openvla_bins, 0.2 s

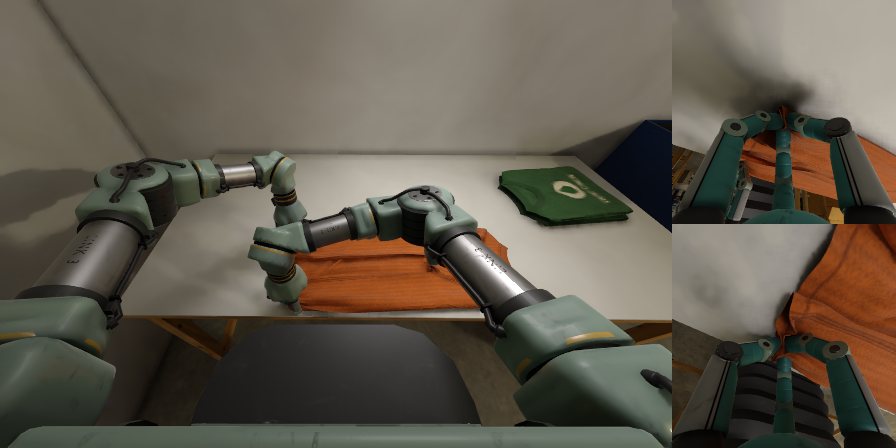R -113 200 594, 0 67 75, 100 0 0, 4, tips 0 -11 143, 9 4 142, -8 5 143. L -119 58 710, 10 81 57, 37 -56 74, 2, tips 0 11 144, 8 -5 143, -6 -5 143. Base. Head 0 48. Camera 1389, 0 -67 -75

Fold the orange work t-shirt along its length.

129 129 128 128 128 128 9 128 128 128 128 128 127 129 127 127 128 128 128 128 128 128 14 128 128 128 128 128 128 128 128 128 128 128 128 128 128
